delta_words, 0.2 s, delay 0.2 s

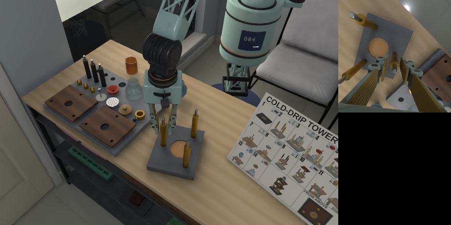R -13 816 665, 0 100 0, -100 0 3, 34. Base. Camera 1774, 1 74 67, 100 -1 0

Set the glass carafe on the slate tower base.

R left 1 up 26 B500500500
